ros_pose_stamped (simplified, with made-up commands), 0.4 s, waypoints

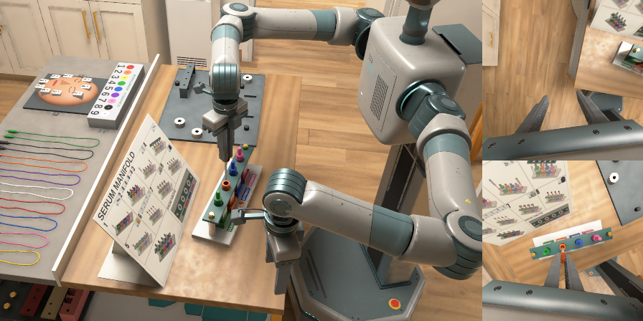R 590 89 241, 0 0 -100, -80 -60 0, 11. L 554 520 277, 0 0 -100, 0 -100 0, 71. Base. Camera 754 1086 1181, -15 -71 -69, -98 19 2
right_pose: {position: {x: 0.5905, y: 0.0890, z: 0.2406}, orientation: {x: -0.894, y: 0.448, z: 0.001, w: 0.000}}
right_gripper: {position: 0.0109}
left_pose: {position: {x: 0.5537, y: 0.5196, z: 0.2771}, orientation: {x: 1.000, y: 0.000, z: -0.001, w: 0.001}}
left_gripper: {position: 0.0706}
base: {forward: 0.0000, left: 0.0000, turn_left: 0.000}

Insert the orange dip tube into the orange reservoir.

right_pose: {position: {x: 0.5914, y: 0.0877, z: 0.2063}, orientation: {x: -0.894, y: 0.448, z: 0.001, w: 0.000}}
right_gripper: {position: 0.0080}
left_pose: {position: {x: 0.5538, y: 0.5198, z: 0.2770}, orientation: {x: 1.000, y: 0.000, z: -0.001, w: 0.001}}
base: {forward: 0.0001, left: 0.0000, turn_left: 0.000}
